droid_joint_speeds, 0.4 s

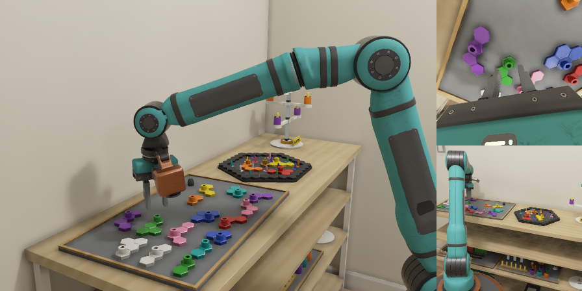R joints -5 15 95 0 70 -119, 791 61 70, 0 0 -100, -83 -55 0, 36. Camera 433 1058 511, 18 -95 -26, -98 -19 0

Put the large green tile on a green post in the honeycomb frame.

[0.00, 0.01, 0.01, -0.01, -0.02, 0.00, 0.68]
